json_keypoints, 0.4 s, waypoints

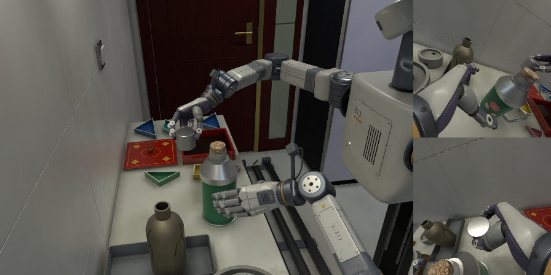R 584 -218 261, 23 74 -63, 95 -30 0, 52, tips 15 12 124, 24 79 126, 6 79 125, -10 42 57, -22 41 52. L 464 -17 184, 24 -83 -50, -96 -28 0, 96, tips 15 25 115, 21 -119 116, 4 -119 117, -13 -120 114, -28 -116 93. Base. Camera 637 697 750, -11 -87 -48, -99 15 -4
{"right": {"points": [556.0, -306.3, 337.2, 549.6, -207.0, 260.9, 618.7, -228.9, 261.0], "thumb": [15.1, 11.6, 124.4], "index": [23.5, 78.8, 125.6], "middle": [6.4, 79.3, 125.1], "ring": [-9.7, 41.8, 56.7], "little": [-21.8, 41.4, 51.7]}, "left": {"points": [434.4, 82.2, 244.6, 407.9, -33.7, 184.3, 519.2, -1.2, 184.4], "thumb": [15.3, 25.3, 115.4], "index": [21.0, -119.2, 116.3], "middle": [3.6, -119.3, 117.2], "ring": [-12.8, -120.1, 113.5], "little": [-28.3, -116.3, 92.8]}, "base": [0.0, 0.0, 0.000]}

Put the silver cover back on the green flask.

{"right": {"points": [494.2, -249.8, 381.0, 494.9, -152.7, 304.6, 550.4, -170.5, 304.7], "thumb": [15.1, 32.5, 121.4], "index": [22.5, 67.3, 124.3], "middle": [6.2, 68.8, 123.0], "ring": [-10.7, 43.0, 55.6], "little": [-21.3, 41.0, 51.9]}, "left": {"points": [434.2, 82.7, 243.4, 407.4, -33.4, 183.5, 518.9, -1.3, 183.8], "thumb": [15.2, 25.8, 115.3], "index": [21.0, -119.3, 115.4], "middle": [3.6, -119.6, 117.1], "ring": [-12.5, -121.6, 112.4], "little": [-28.2, -116.4, 92.6]}, "base": [0.0, -0.2, 0.000]}
